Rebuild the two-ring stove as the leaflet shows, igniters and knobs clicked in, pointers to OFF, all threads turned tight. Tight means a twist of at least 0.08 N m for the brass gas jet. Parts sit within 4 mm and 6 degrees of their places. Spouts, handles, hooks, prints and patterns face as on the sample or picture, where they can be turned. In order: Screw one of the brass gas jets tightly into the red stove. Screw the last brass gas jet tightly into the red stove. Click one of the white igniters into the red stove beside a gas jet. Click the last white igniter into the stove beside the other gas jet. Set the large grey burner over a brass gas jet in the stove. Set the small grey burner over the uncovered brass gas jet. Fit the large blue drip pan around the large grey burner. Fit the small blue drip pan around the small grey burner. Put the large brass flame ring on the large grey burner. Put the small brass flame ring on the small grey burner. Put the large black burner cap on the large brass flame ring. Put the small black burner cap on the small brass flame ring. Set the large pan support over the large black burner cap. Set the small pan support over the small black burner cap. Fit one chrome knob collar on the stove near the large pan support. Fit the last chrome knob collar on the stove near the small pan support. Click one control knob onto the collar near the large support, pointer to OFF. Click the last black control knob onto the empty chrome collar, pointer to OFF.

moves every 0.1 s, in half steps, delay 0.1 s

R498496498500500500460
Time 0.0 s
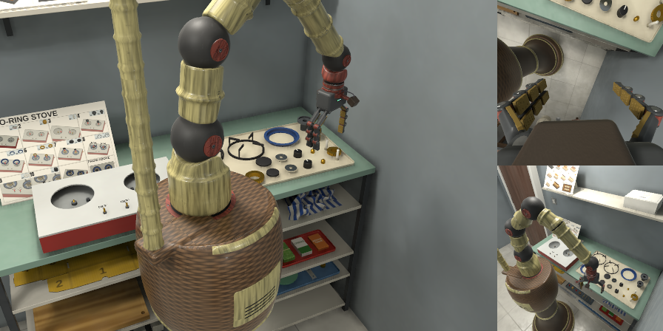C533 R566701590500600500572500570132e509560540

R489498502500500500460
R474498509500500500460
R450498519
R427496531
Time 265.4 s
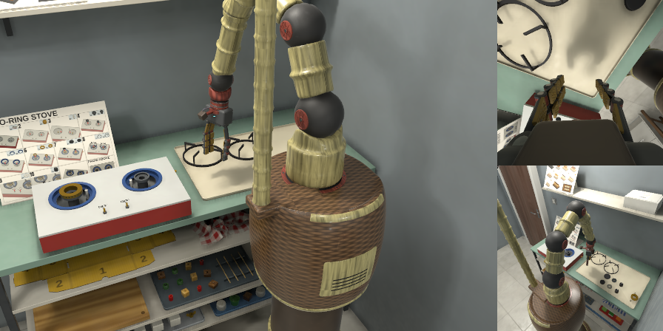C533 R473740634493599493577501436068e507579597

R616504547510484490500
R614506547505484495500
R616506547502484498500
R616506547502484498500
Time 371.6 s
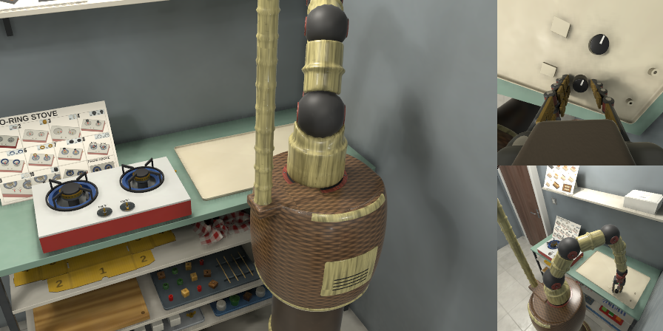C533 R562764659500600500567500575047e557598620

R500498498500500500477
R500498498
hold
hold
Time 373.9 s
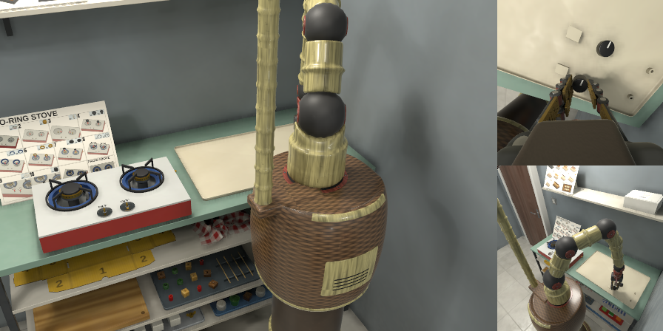C533 R554756655501600501567499575033e551590616

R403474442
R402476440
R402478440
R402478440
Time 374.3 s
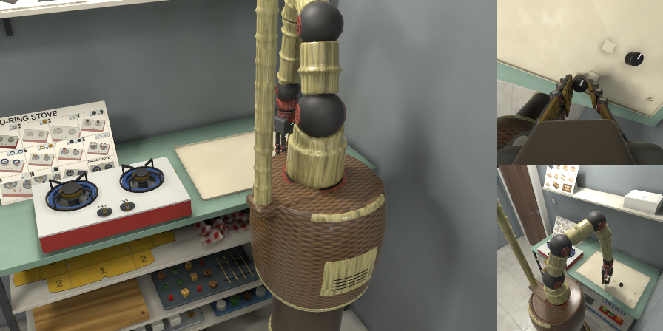C533 R535751644501600501567498575032e538583609

R403478442498498502500
R401478442
R401478442
R402478440
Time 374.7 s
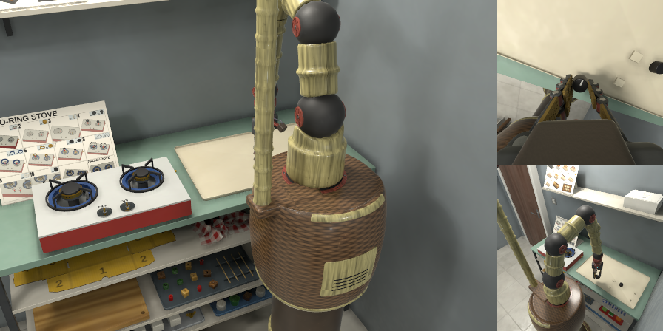C533 R517747634501600501566498575032e525579601

R403478442
R403478442
R403478444
R403478444
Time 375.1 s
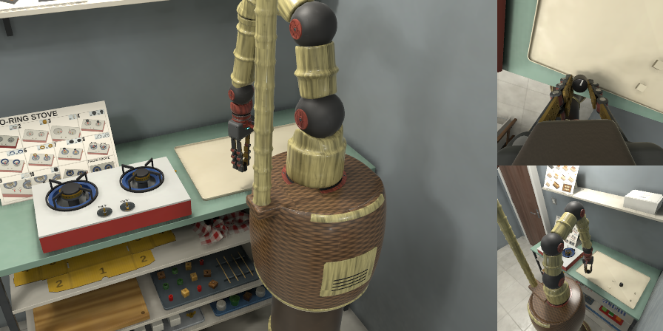C533 R494743621501600501566498575031e512576591

R403478444
R403478442
R403478442
R403478442
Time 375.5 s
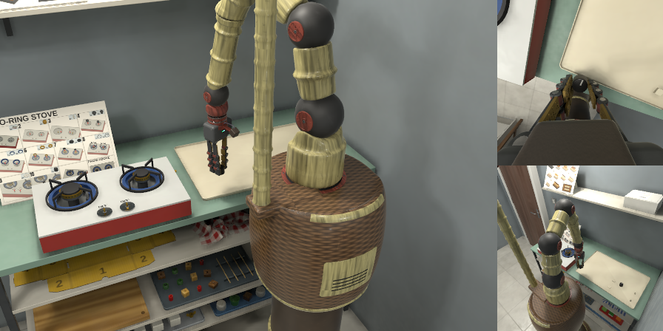C533 R474739610501600501566499575031e502574581

R401478444
R403480442
R403478442
R403478442498498502500
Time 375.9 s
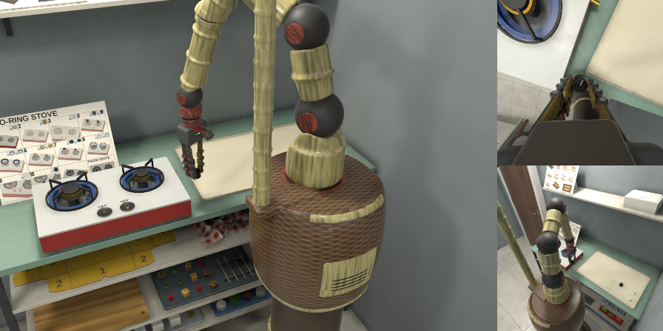C533 R454736598501600501566499575031e493573571

R401478444
R401478444
R401476444
R403478442
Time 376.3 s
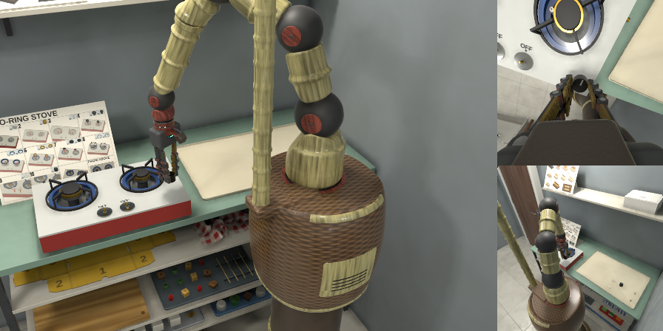C533 R434732587501600501565499576031e485574563

R403478442
R403478442
R403478444
R403484444
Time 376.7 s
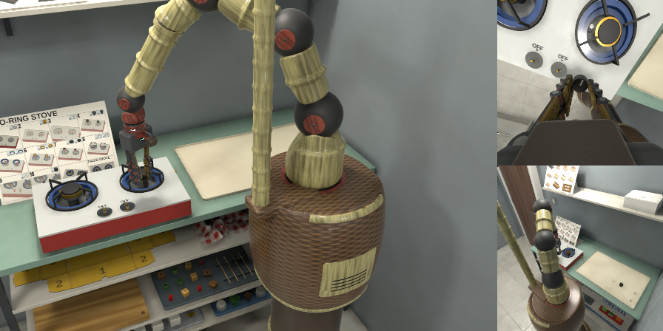C533 R414728576501600500565499576031e477577556

R405492443
R410506447
R423522453
R447534466
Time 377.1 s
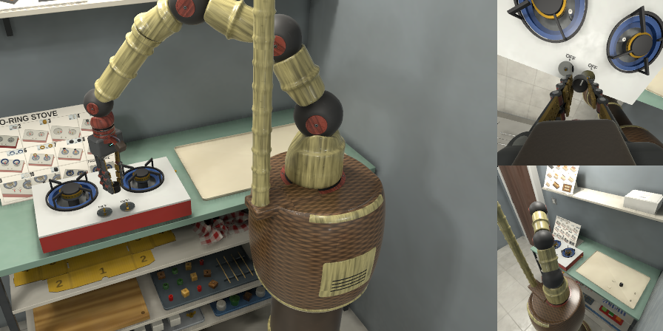C533 R394727565501600500565499576031e468584550

R475536482
R493526493
R502514498
hold
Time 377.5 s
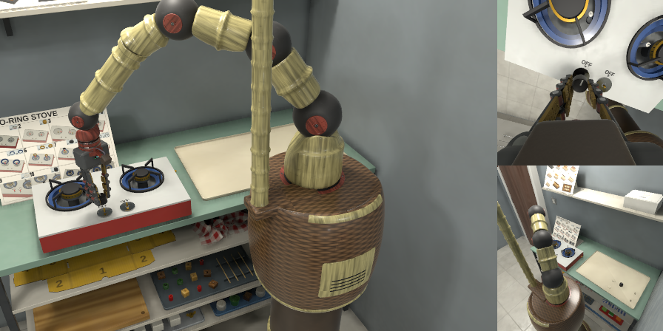C533 R386734560501600500565500576031e461591548

hold
hold
hold
hold
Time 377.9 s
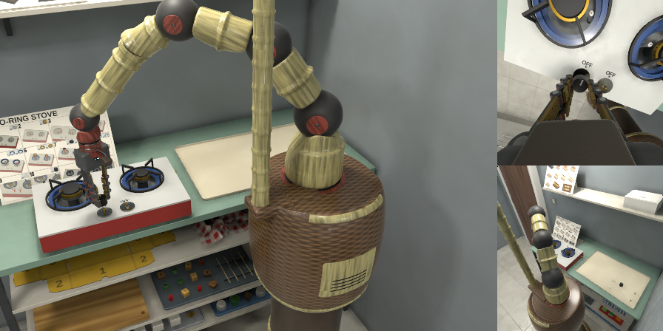C533 R386735560500600500565500576031e461592548

R506496501
hold
R506496501
hold
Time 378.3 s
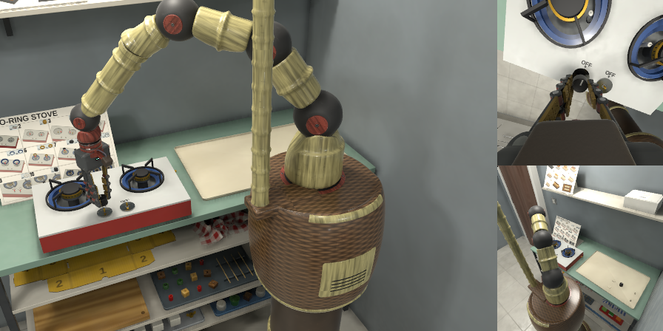C533 R387735560500600500565500576031e461592548

hold
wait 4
R506510499
R506522501
R506528501
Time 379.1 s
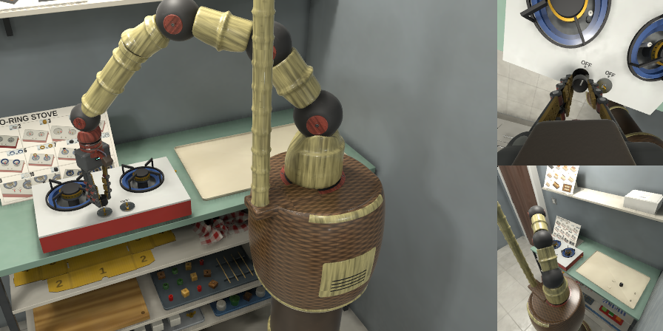C533 R387736560500600500565500576031e461592548

R502520502
R504516499
R504516499
R506514497
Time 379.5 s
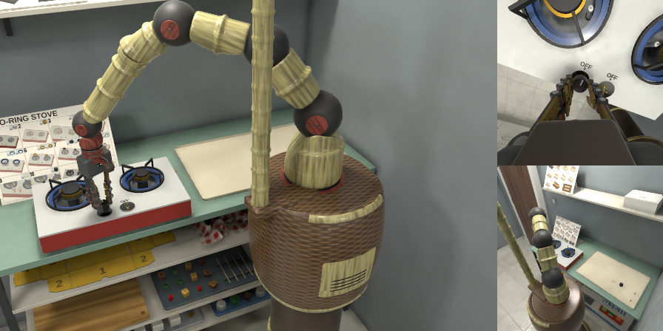C533 R387741561500600500565500576031e459596549

R504508497
R504502499
R504498499
hold
